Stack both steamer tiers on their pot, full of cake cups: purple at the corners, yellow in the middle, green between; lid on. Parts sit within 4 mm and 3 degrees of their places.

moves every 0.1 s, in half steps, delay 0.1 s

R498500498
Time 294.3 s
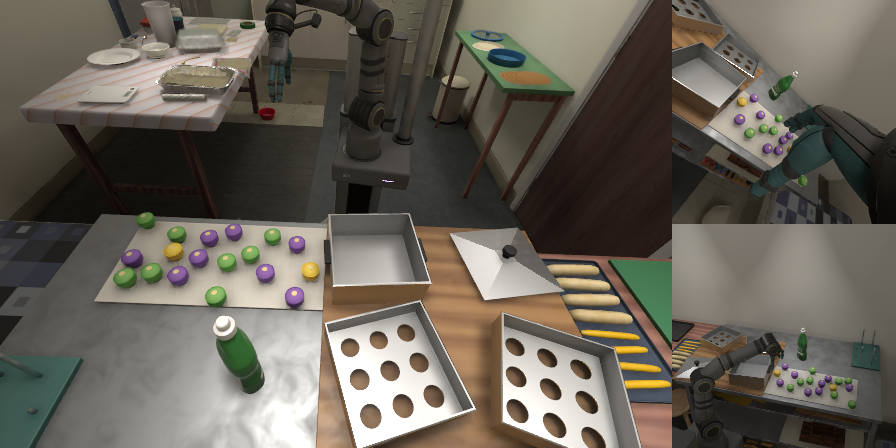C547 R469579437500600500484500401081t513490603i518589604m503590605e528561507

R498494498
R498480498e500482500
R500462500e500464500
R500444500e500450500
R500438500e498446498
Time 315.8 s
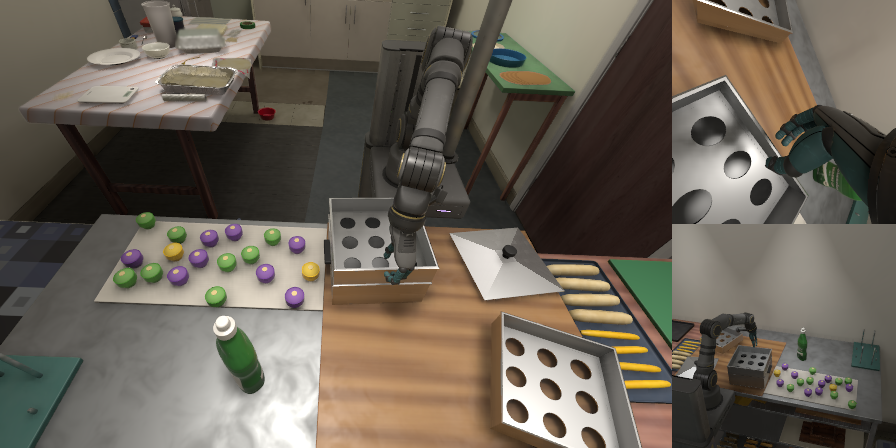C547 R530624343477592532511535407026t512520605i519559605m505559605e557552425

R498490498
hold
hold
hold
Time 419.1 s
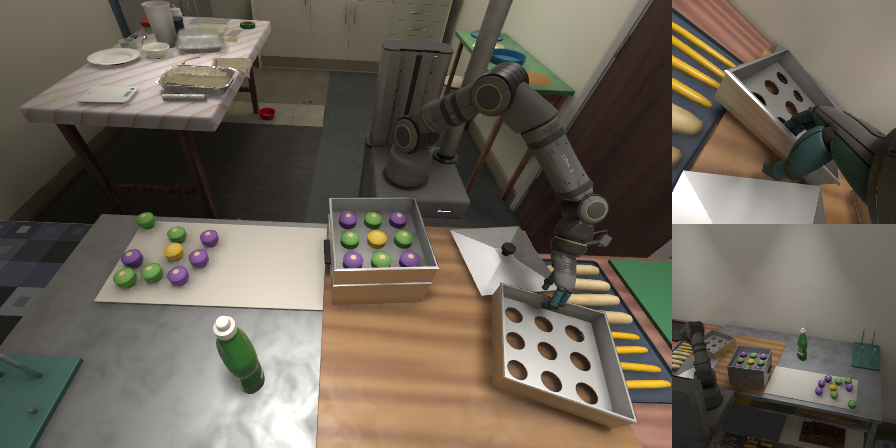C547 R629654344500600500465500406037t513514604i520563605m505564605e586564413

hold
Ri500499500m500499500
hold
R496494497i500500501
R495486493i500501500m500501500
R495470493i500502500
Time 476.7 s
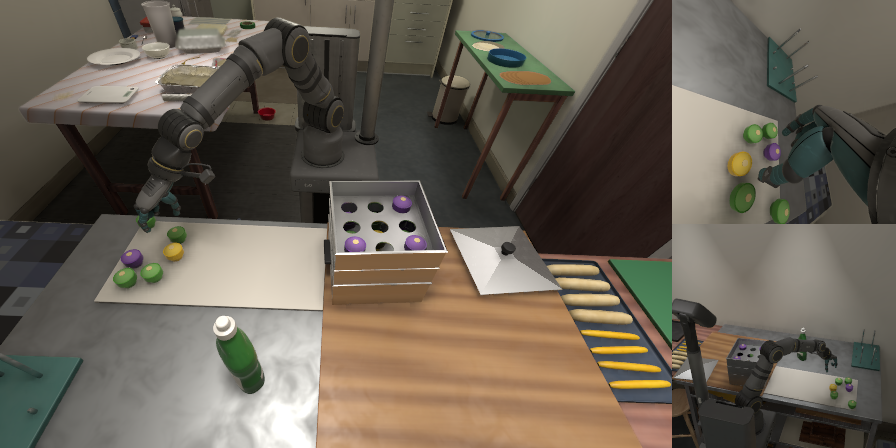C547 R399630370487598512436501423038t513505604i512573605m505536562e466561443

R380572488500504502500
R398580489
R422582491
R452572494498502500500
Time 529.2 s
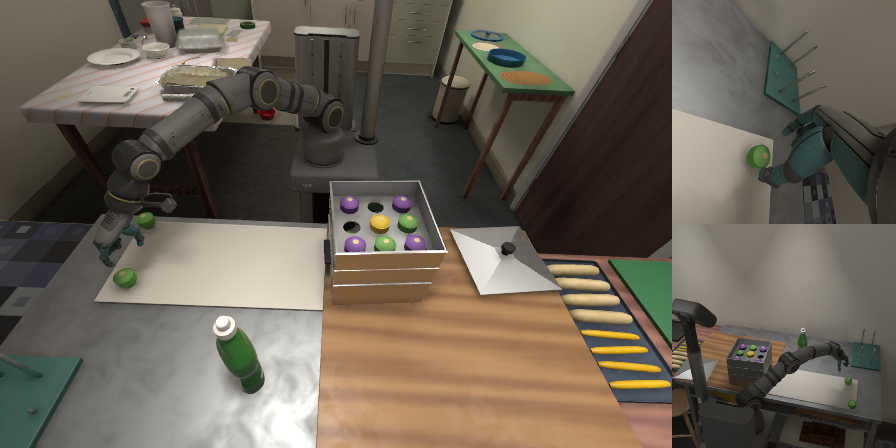C547 R383640354487599509446501416038t512505604i512574606m505537562e451584433

R454572494
R476556498500500502500
R490534498
R496516499
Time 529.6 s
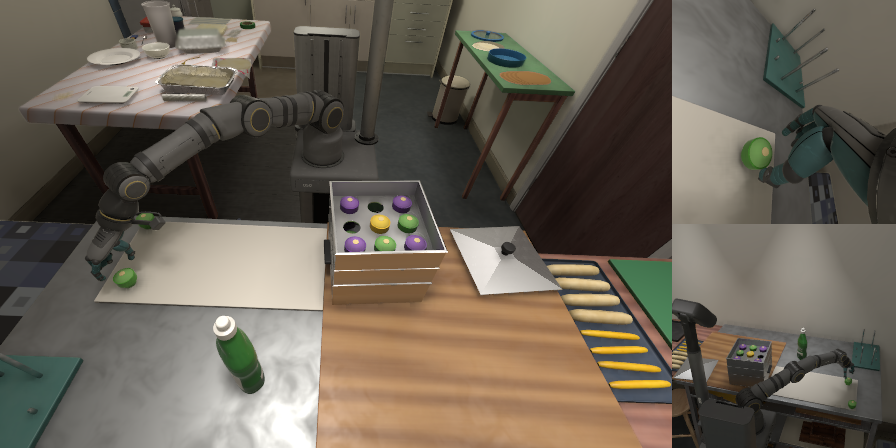C547 R377650353486599509446500416038t512505604i512574606m505537562e448595431

hold
R500502498
hold
hold
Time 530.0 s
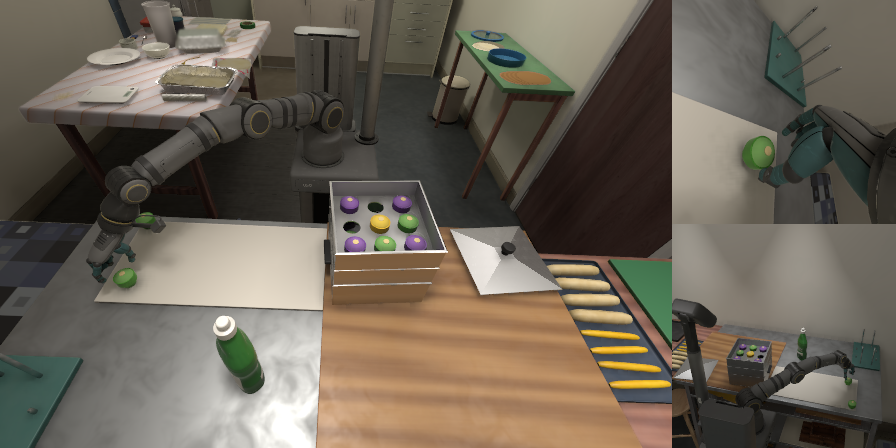C547 R377651353486599509446500416038t512505604i512574606m505537562e448596430

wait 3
R502498500
R504498501
hold
hold
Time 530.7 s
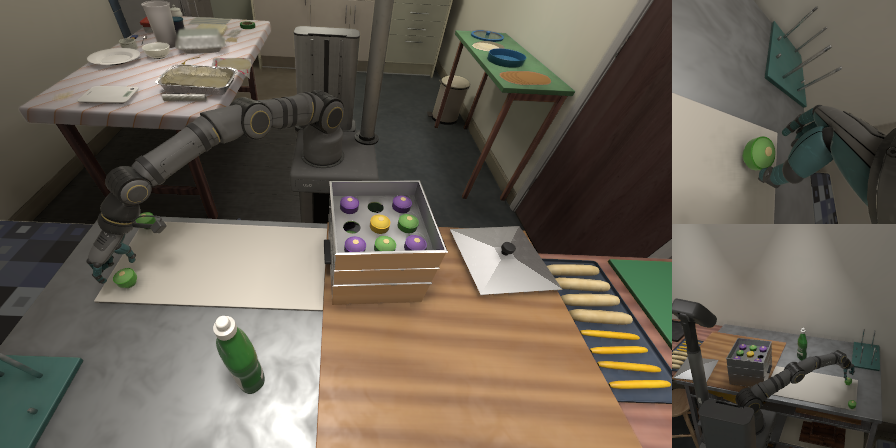C547 R377651353486599509446500416038t512505604i512574606m505537562e448595431

hold
R500500500
hold
R500502500
R502512500
R502526502
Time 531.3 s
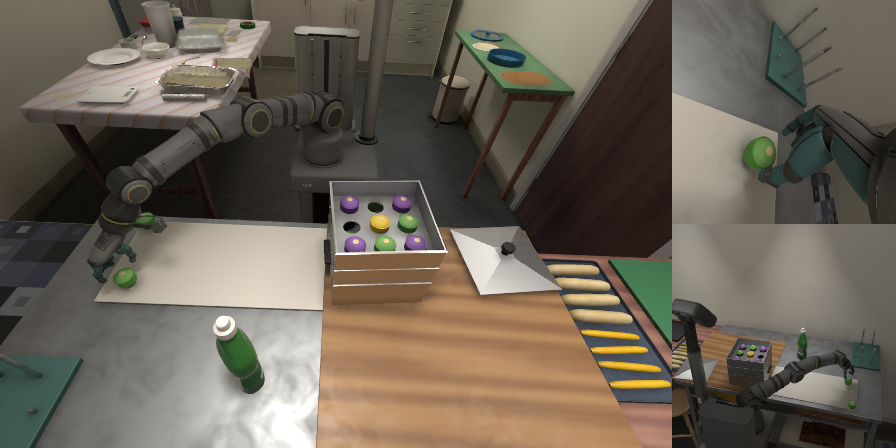C547 R378652353486599509446500416038t512505604i512574606m505537562e448595431

R502534502
R500536502
R500528500
R500518500
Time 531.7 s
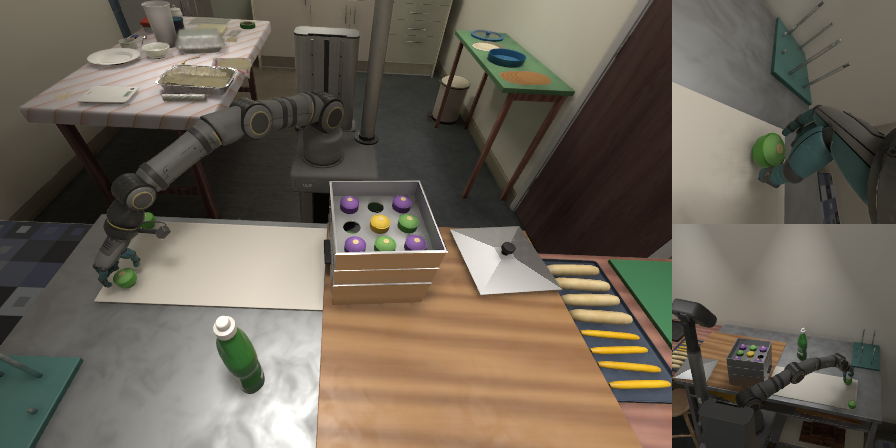C547 R378657353486599509446500416038t512505604i512574606m505537562e447597430

R502510500
hold
hold
hold
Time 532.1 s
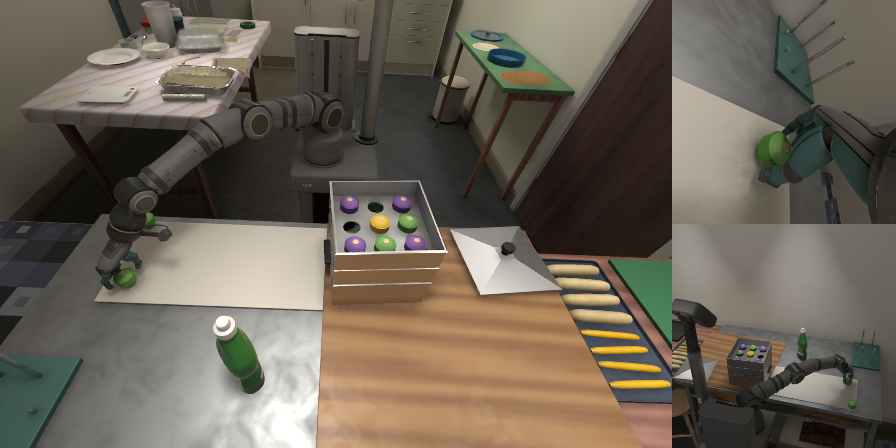C547 R378658354486599509446500416037t512505604i513573605m505537562e447597430

Rt500503500i500499499
Rt500505500i500497499
Rt500505500i500496500
Rt500505500i500494500
Rt500504500i500494500
Rt500504500i500495500
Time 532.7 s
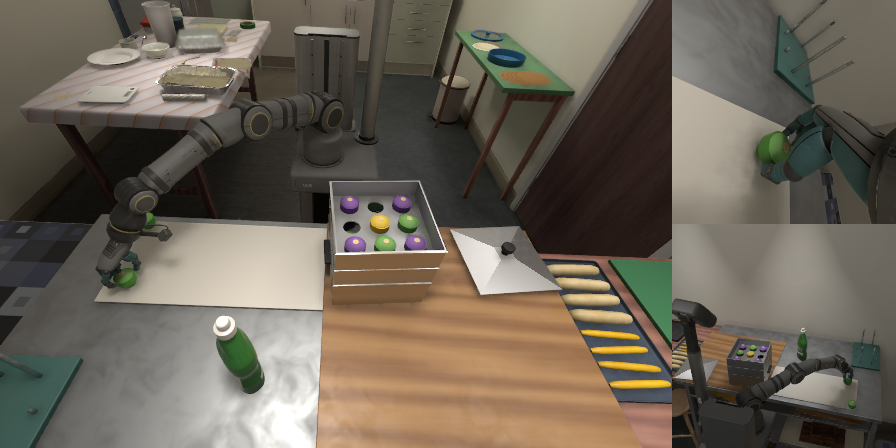C547 R378658354486599509446500416029t513511604i513567605m505537562e447597430

Rt500500501i500499500
Rt501504500i501496500m500500499
R500498500t501506500i501494500m500500497
R500486500t501507499i501493499
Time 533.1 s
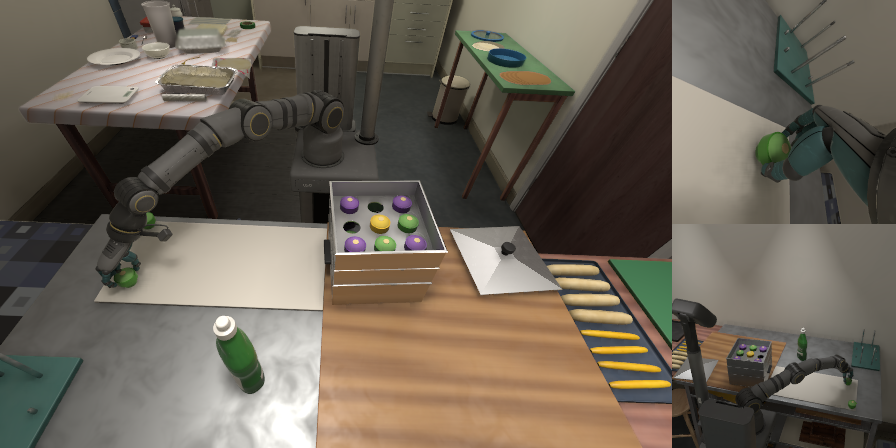C547 R378658354486599509446500416027t513512605i513566605m505537561e447597430

R500472498t500508499i500493499m500500497
R506446499500502500500i500493499m500500497
R516426501
R540408505m500500497
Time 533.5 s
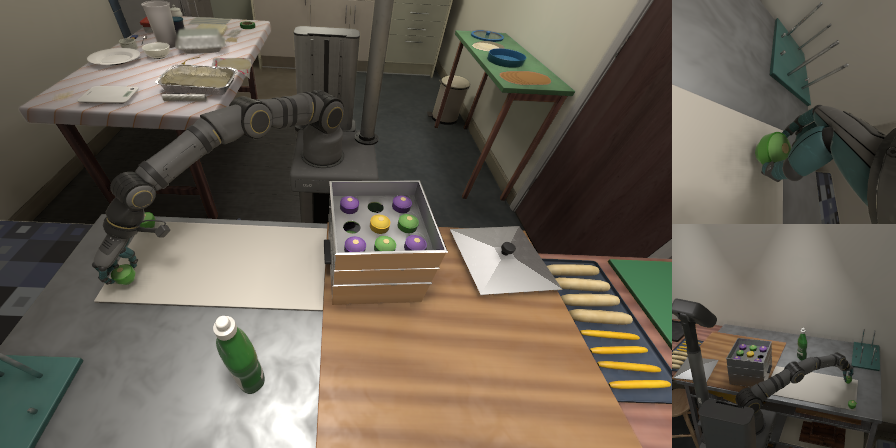C547 R379652353486599509445500416027t513512605i513566605m505537557e448593431

R564402507500504500500
R591406511
R609418513502506500500
R621434515502506500500
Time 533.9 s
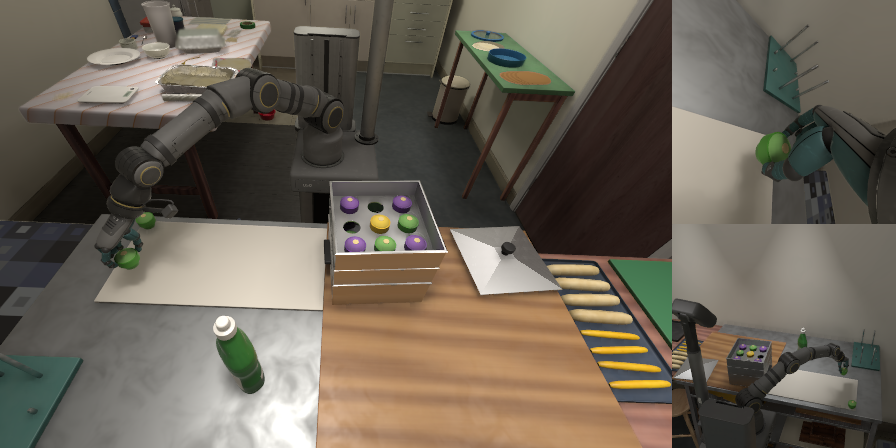C547 R391636355486599509444500417027t513512605i513566605m505537555e457574435

R627446516500506500500
R631454516500506500500
R633456517500506498500
R633458515502506498500
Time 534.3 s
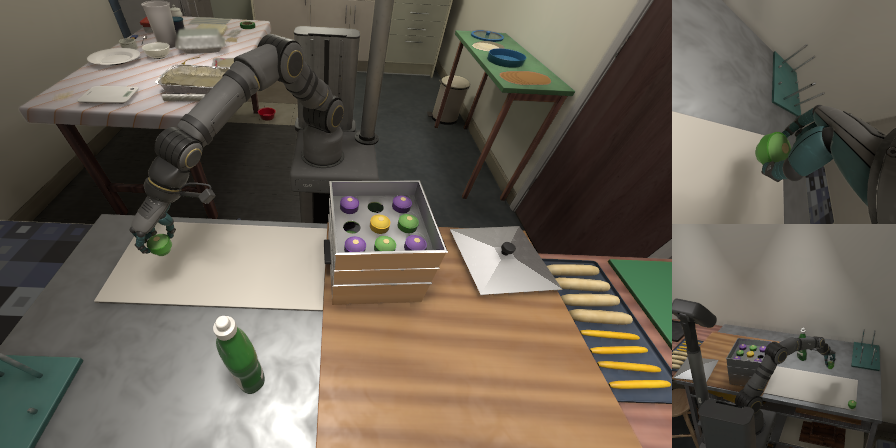C547 R413628357486598510441499419027t513512605i513566605m505537555e472560440

R633458515502506498500
R633460515502506500500
R631460516500506500500
R631458514500506500500
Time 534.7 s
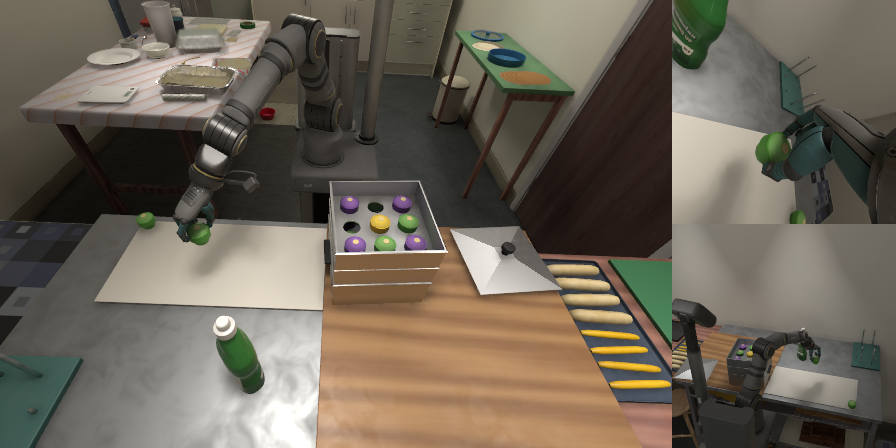C547 R435621360486598511438500422027t513512605i513566605m505537555e484553447

R631458514500506498500
R631458514502506498500
R631460514502508498500
R633460515
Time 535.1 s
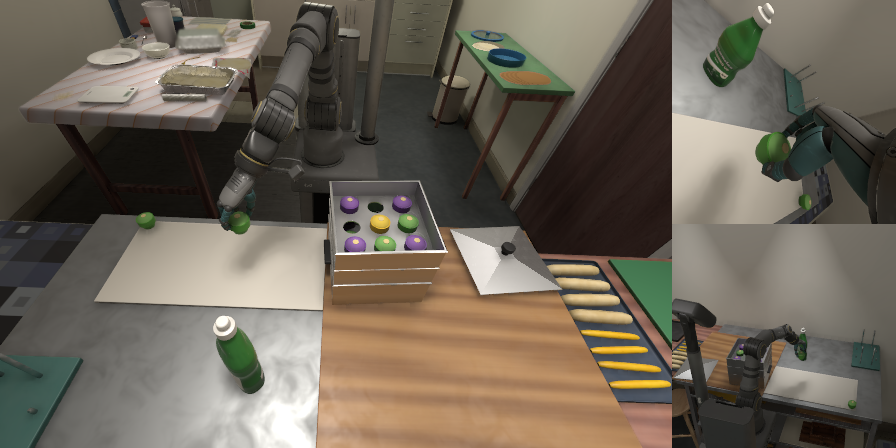C547 R457614363487599511435500424027t513512605i513566605m505537555e490550455

R631460514500506500500
R631458514500506500500
R631458514500506500500
R633462515500506500500
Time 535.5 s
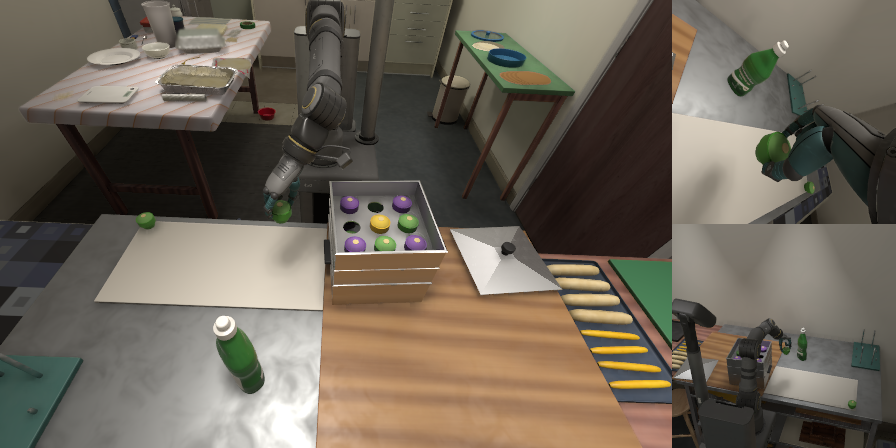C547 R479608365487599511433500426027t513512605i513566605m505537555e494548458

R633468515500506500500
R633484515
R630504514502504498500
R606534512502504498500
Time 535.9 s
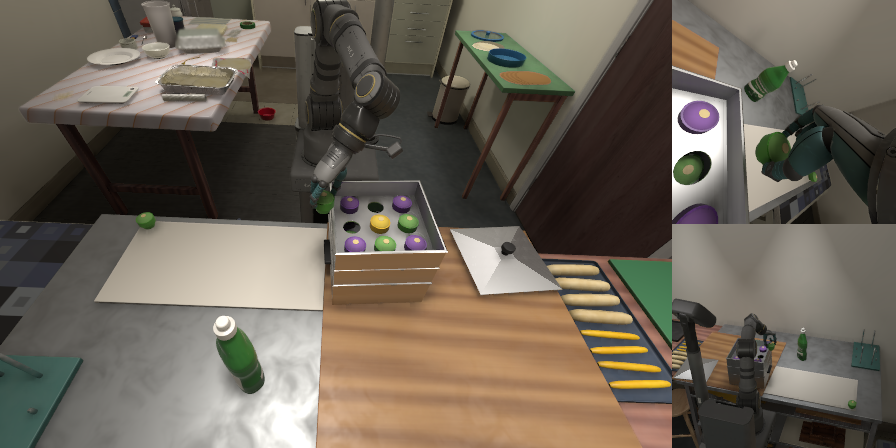C547 R501604368487598512431500428027t513512605i513566605m505537555e498549457

R576556507
R542562505
R518552501500502500500
R506534501
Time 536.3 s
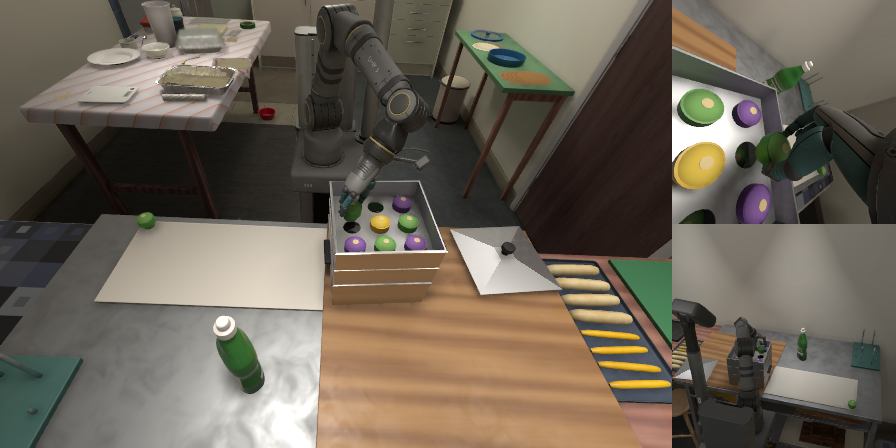C547 R511613369488598512429500429027t513512605i513566605m505537555e501551454

R500518500
hold
hold
hold
hold
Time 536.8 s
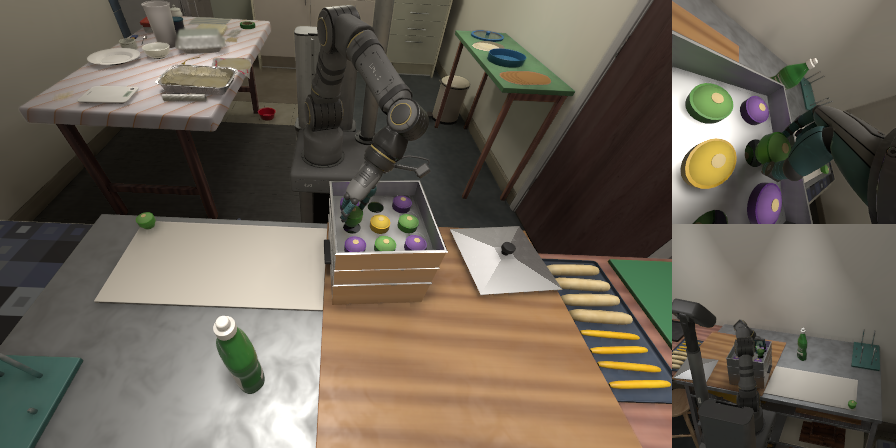C547 R511615369488598512429500430027t513512605i513566605m505537555e501551453

hold
R496500499
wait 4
R500510498e495500493
R502522498
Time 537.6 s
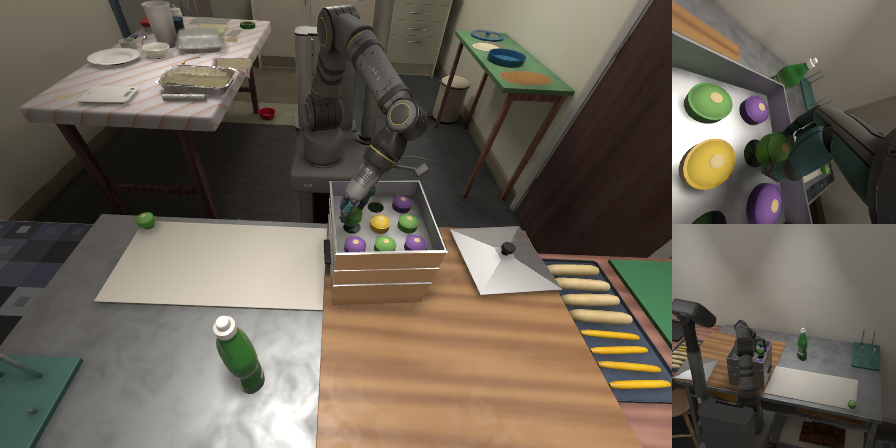C547 R511616369488598512429500430027t513512605i513566605m505537555e501551453

R500532498
R500534498
R500530500
R498524500
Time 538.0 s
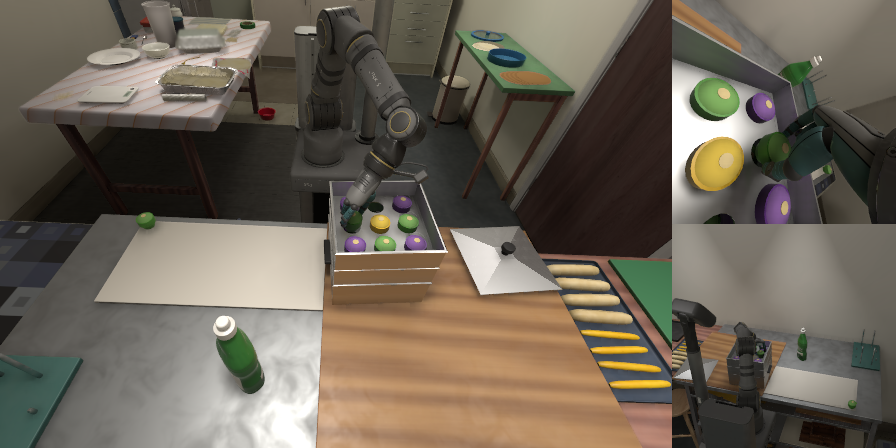C547 R512620369488598512429500430027t513512605i513566605m505537555e501551451

R498514500
hold
hold
hold
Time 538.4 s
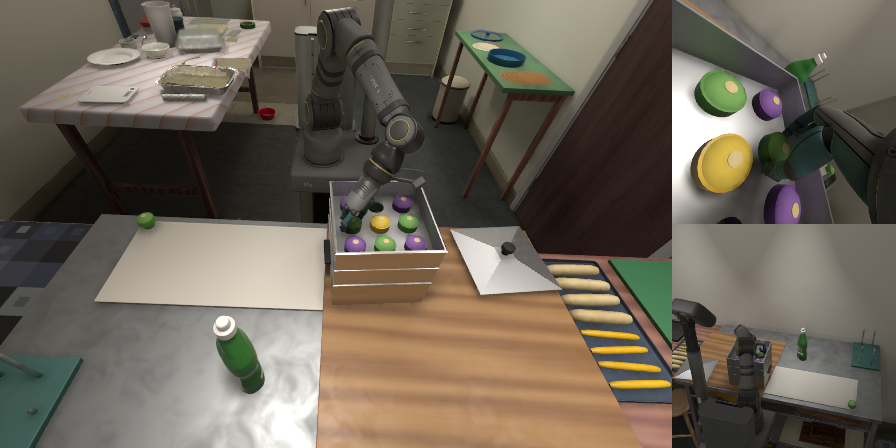C547 R512623369488598512429500429027t513512605i513566605m505537555e501552450

R498500500t500505500i500495500m500500499
Rt500502500i500498500
Rt500499500i500501500m500500501
Rt500499500m500500501
Rt500498500i500502500
Rt500498500i500502500
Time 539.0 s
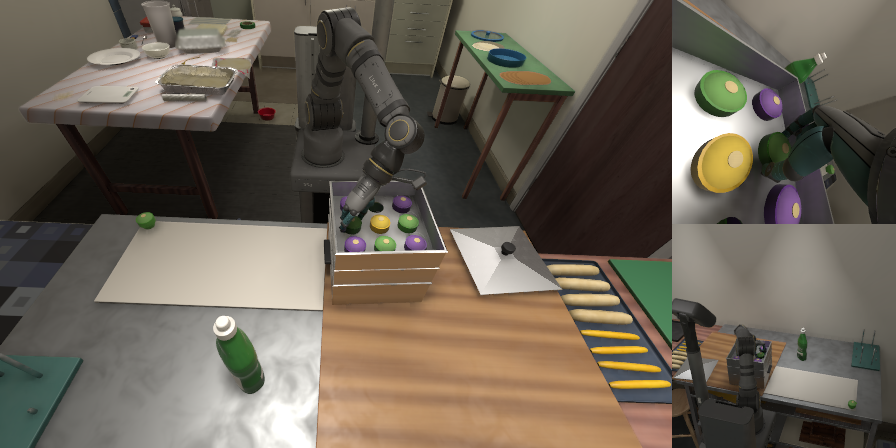C547 R512623369488598512429500430030t512510605i512568605m505537556e501552450

Rt500495500i500506500m500500501
Rt500495500m500499504
Rm500500505
Rm500500504
R500496500m500500503
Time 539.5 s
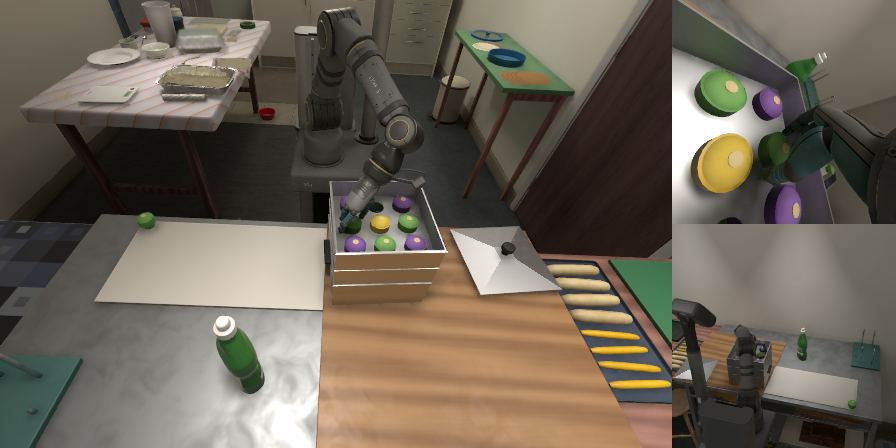C547 R512623369488598512429500430037t512505605i512573605m505537560e501552450

R500482500
R500460500
R494434501
R483416503500502500500
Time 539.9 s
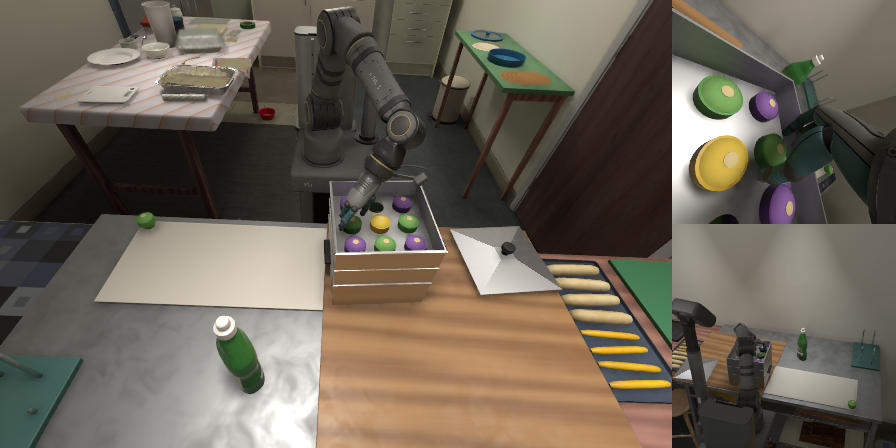C547 R512618369488598512429500429037t512505605i512573605m505536562e501551452

R445428511500504500500
R407452521500506500500
R376480528500508500500
R363500531500510500500
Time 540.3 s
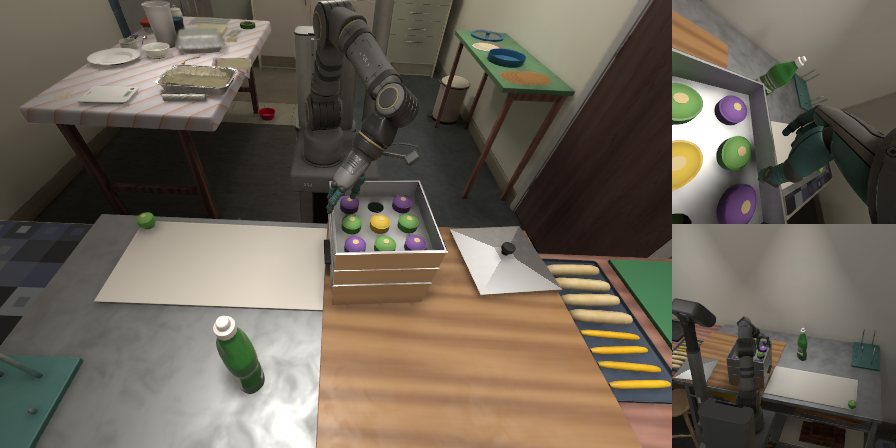C547 R500608372488599512427500432037t512505605i512573605m505536562e497548459

R361512531500512500500
R361520531502514500500
R361526531502514500500
R361528531500514500500
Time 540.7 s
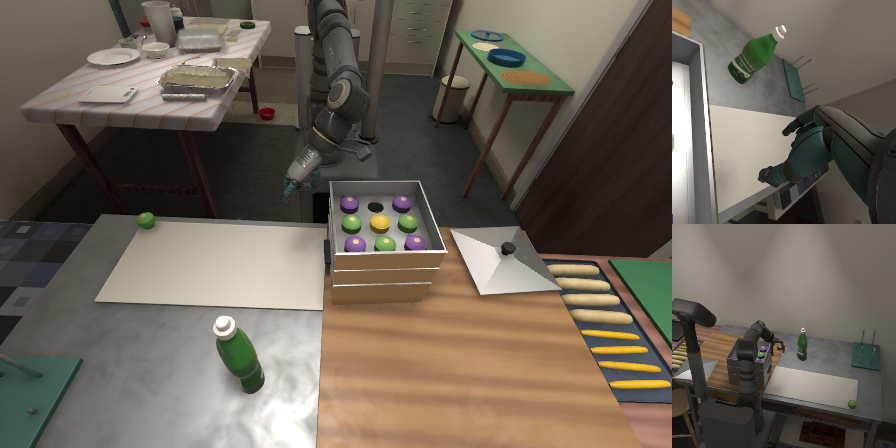C547 R477611377489598514422500437037t512505605i512573605m505536562e493547465

R361530531500514500500
R363530531500514500500
R363532531500514500500
R363534531500516502500
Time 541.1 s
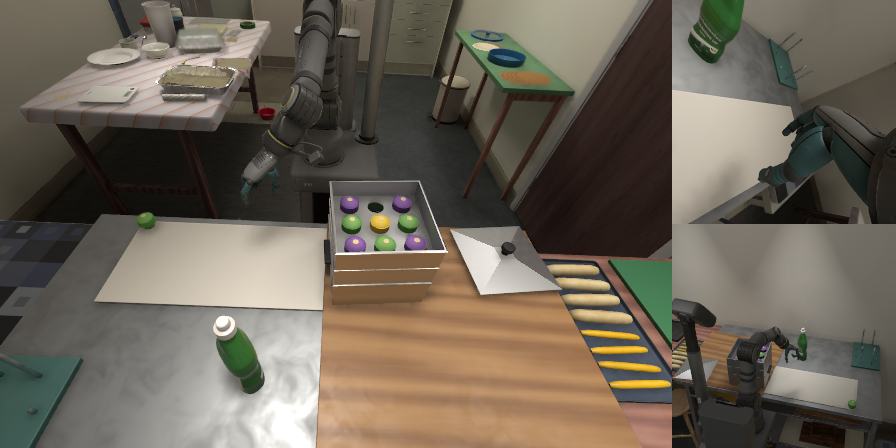C547 R454616382491599514418501443037t512505605i512573605m505536562e491547466

R363536531500516502500
R363536531500516502500
R365536532500516500500
R365536530500516500500
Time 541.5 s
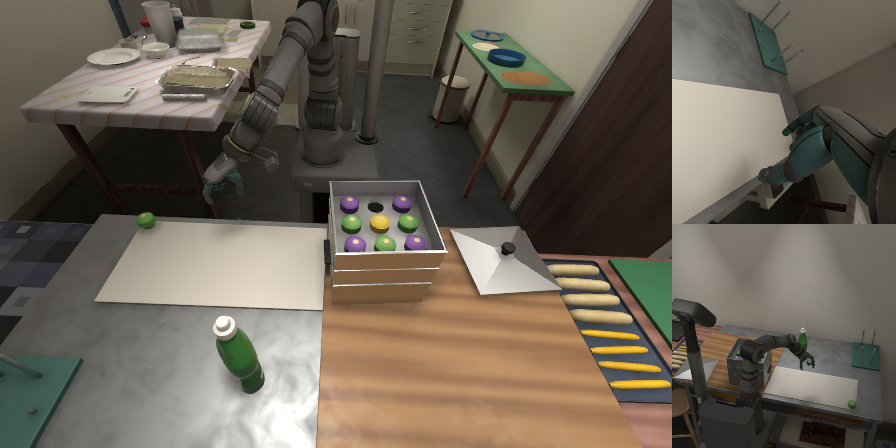C547 R432622387492599515413500451037t512505605i512573605m505536562e488548462

R365538530500514500500
R365540530500514502500
R365542530500514502500
R367544530500514502500
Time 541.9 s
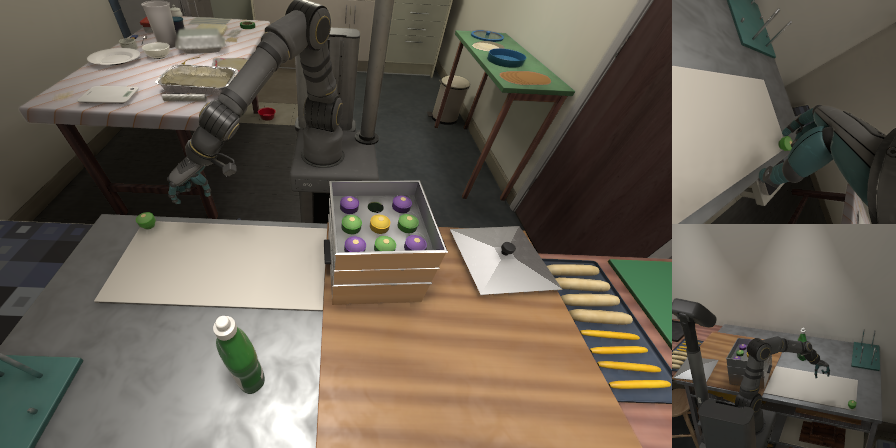C547 R410629392493598516409501459037t512505605i512573605m505536562e481551453

R367546530500514502500
R367548530500512502500
R369552530500512502500
R375558530500510500500
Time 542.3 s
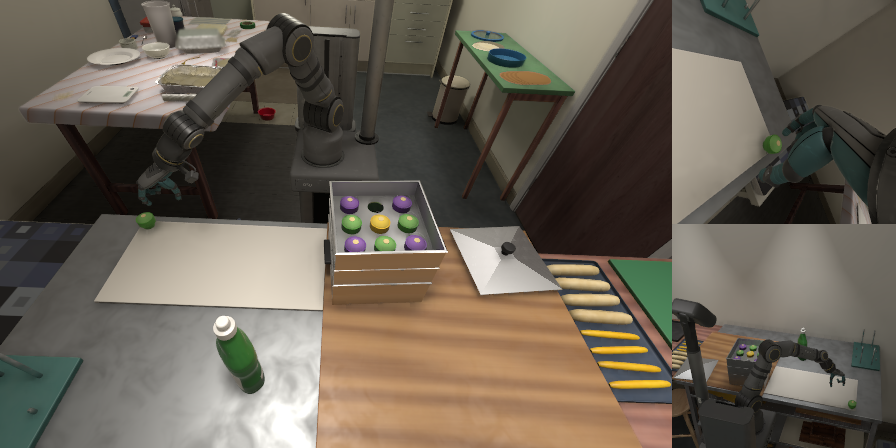C547 R388637397494598517406500466037t512505605i512573605m505536562e470558445

R390562526498510500500
R409564521
R439556514500506502500
R464546506
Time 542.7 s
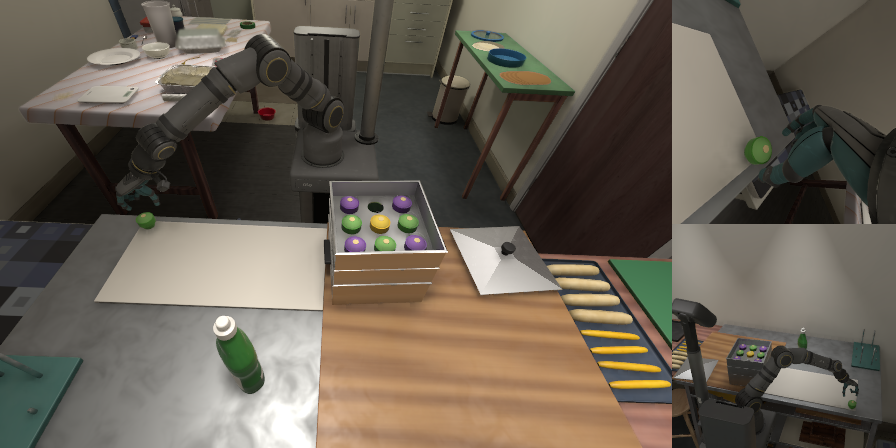C547 R371647401496598517405501470037t512505605i512573605m505536562e459567441

R486530502500502502500
R494516501
R498506500
hold
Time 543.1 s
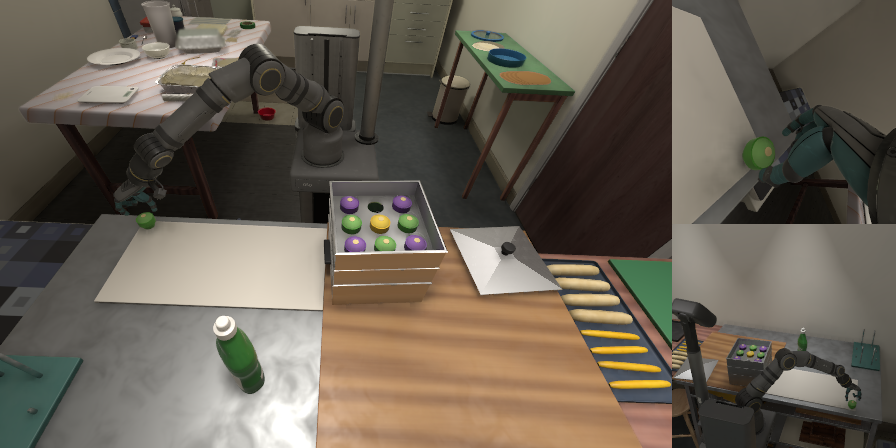C547 R369651401495598517404500471037t512505605i512573605m505536562e457570439

hold
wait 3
R504500499
hold
hold
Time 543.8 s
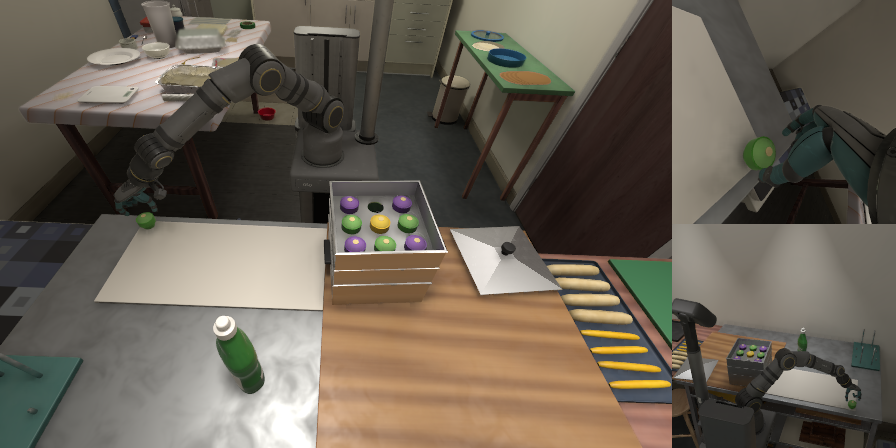C547 R370651401495598517404500471037t512505605i512573605m505536562e457570439

R500498500
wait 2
R502512500
R502526500
R502536500
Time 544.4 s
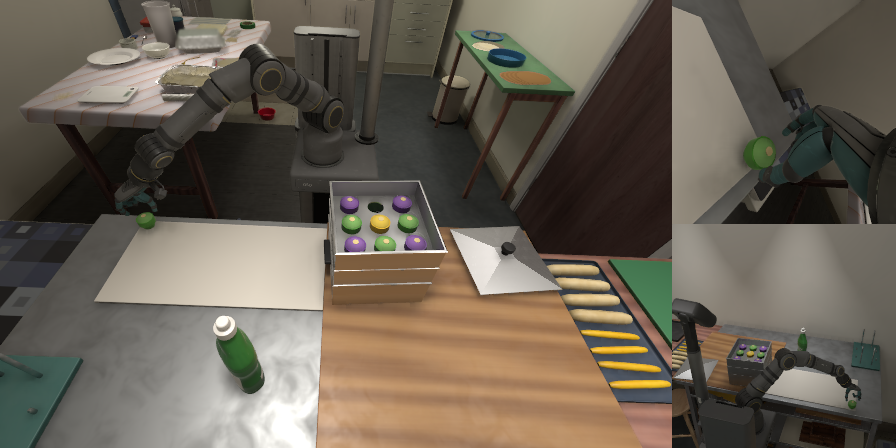C547 R370652401495598517404500471037t512505605i512573605m505536562e457570439

R500536500
R500528500
R500518500
hold
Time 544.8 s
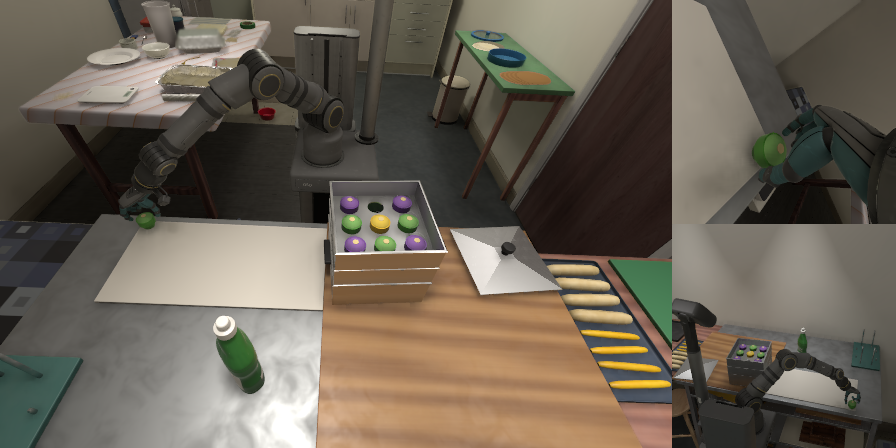C547 R370657401495598517404500471037t512505605i512573605m505536562e456573437

hold
hold
hold
Rt500504500i500495500
R500500498
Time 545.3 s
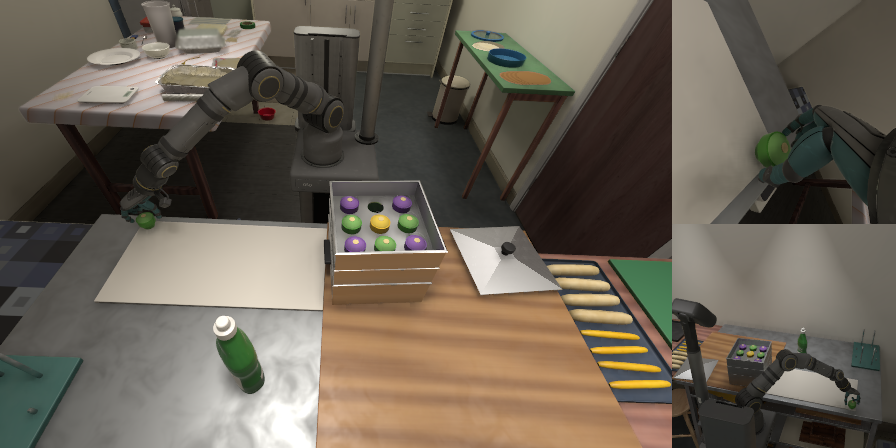C547 R370658401495598517404500471036t512505605i512572605m505536562e456573437

Ri500495500
Rt500503500i500495500
Rt500503500i500495500
Rt500504500i500495500
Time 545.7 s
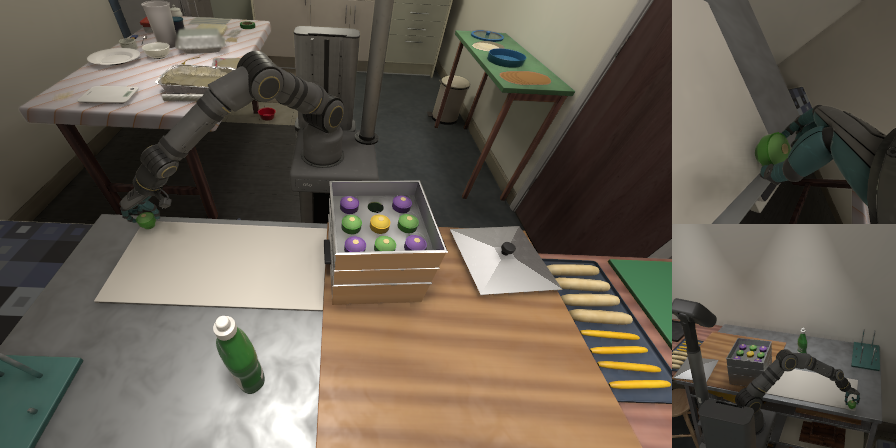C547 R370658401495598517404500471029t512509605i512566605m505536562e456573437

Rt500499500i501500500
Rt501504500i501496500
Rt501507499i501493499m500500497
hold
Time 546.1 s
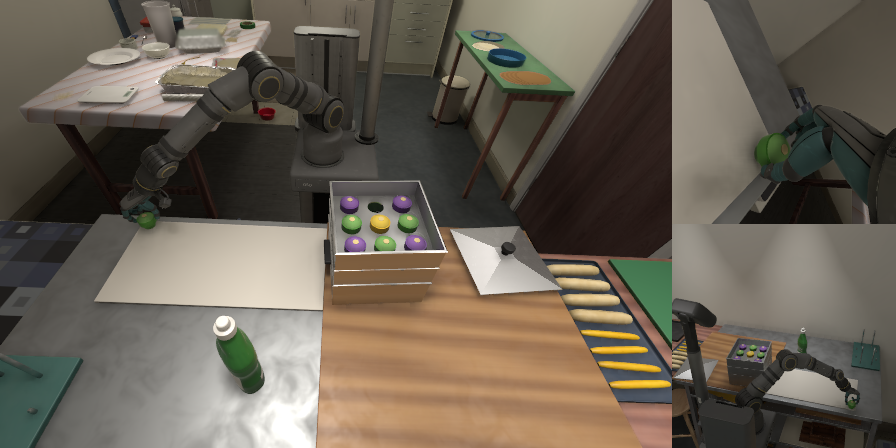C547 R370658401495598517404500471028t513510605i513564605m505536561e456573437

R500492500t500508499i500493499
R500478500m500500497
R502456500
R504430499500498500500m500500497
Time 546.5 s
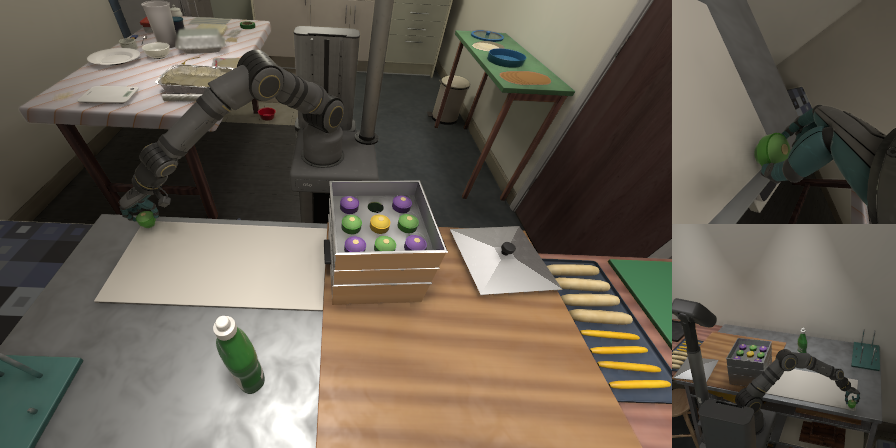C547 R370655401495598517404500471027t513510604i512564605m505536557e457572438

R513406498
R525384496500496500500
R545376496500496500500i501493499m500501498e543440546
R566378493500494500500
